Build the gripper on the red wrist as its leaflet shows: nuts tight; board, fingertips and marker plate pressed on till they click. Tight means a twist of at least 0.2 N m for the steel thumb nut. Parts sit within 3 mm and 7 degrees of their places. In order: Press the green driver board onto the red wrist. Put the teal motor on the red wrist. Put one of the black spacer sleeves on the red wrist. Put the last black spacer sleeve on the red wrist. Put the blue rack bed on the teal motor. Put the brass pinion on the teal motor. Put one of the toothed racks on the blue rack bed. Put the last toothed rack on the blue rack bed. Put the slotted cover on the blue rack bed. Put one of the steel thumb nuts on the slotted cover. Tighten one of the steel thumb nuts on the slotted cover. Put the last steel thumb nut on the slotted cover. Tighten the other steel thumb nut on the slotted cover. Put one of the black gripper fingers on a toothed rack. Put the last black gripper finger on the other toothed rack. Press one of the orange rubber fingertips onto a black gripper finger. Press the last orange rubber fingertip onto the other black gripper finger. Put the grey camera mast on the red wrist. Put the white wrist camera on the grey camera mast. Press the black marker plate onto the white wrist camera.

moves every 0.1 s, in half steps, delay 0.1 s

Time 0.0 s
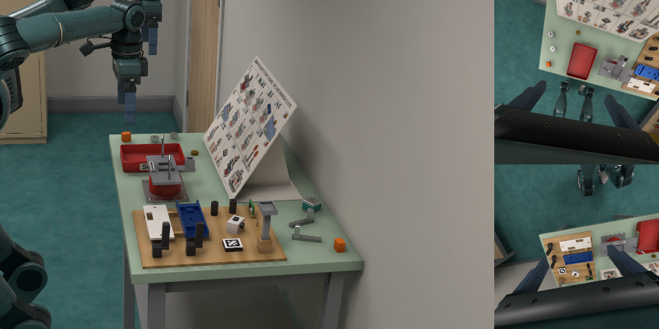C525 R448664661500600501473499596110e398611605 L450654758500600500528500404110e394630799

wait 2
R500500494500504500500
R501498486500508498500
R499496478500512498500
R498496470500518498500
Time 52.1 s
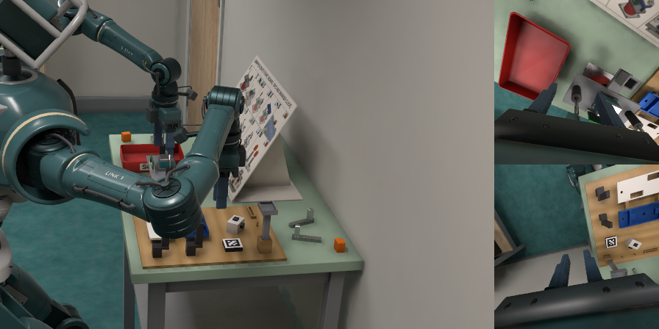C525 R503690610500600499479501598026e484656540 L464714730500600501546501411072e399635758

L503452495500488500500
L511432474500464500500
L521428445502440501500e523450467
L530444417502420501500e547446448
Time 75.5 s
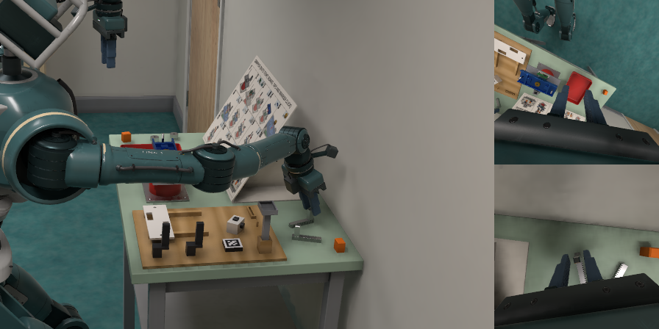C525 R559729683531593521555500416026e498670611 L428659734500600500453500588029e361629761

R500510500
R499504502
hold
hold
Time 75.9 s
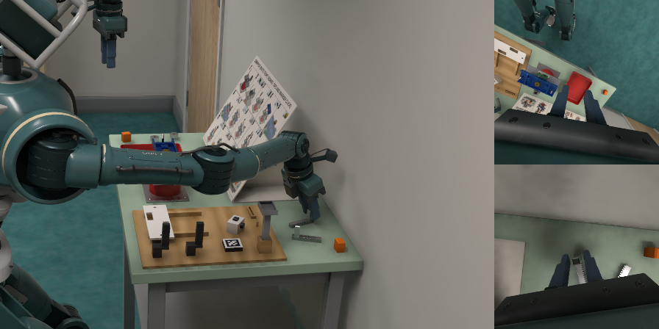C525 R559732683531593521555500417026e498671611 L428659734500600500453500588029e361629761

R500498500500500500474
hold
hold
hold
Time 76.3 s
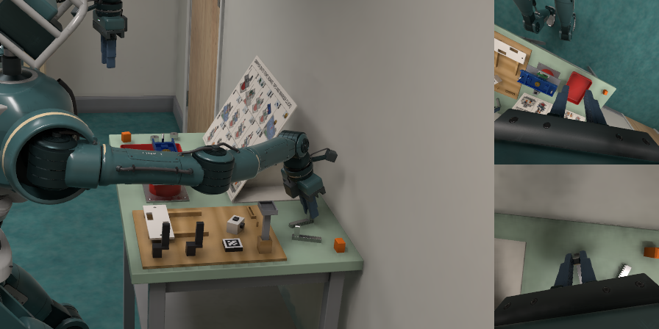C525 R559731683531593521555500417011e498671611 L428659734500600500453500588029e361629761

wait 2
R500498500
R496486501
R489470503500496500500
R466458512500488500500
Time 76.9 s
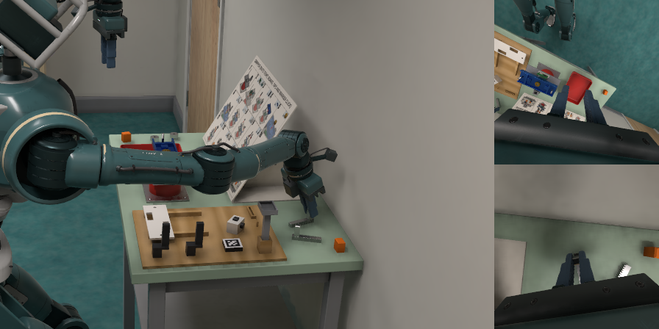C525 R559730683531593521555500417011e498671611 L428659734500600500453500588029e361629761

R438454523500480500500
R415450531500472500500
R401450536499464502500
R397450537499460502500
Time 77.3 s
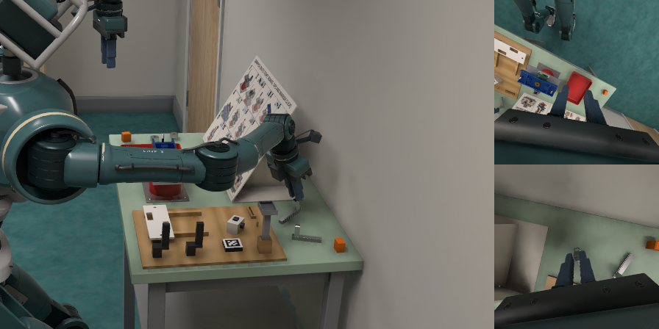C525 R546720688529592525567500425012e500666605 L428659734500600500453500588029e361629761

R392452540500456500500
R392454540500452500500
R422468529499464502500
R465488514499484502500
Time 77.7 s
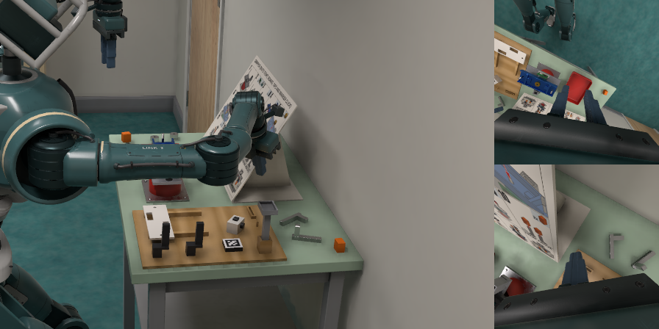C525 R524710696519592533587500451000e500662603 L428659734500600500453500588029e361629761

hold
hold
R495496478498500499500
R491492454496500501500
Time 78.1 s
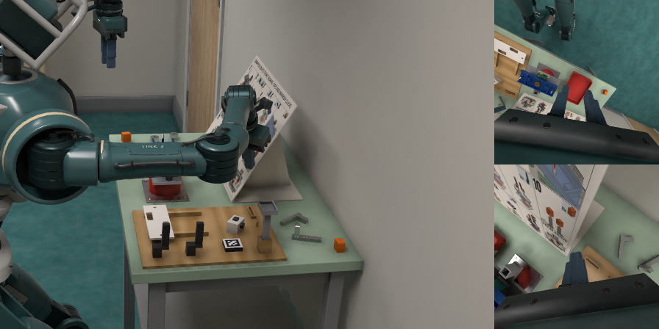C525 R519708698516593534590500457000e500661604 L428659734500600500453500588029e361629761

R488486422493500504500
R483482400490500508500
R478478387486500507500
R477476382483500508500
